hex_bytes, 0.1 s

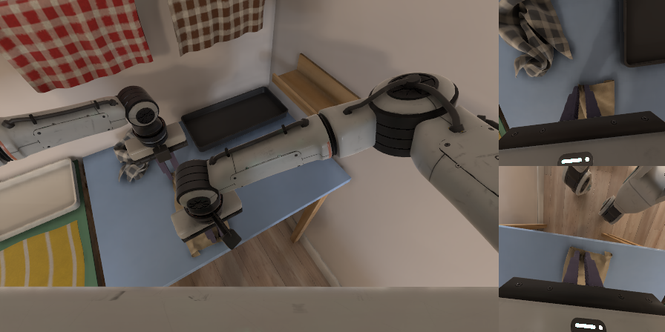R -82 555 167, 0 100 0, -87 0 -50, 13. L -224 550 348, -2 100 3, 87 0 50, 14. Base. Head 0 56. Camera 573, 0 83 56, 100 0 0

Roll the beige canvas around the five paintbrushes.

8027F9800800800800E6580380A7FC800800800E3F800800800800800
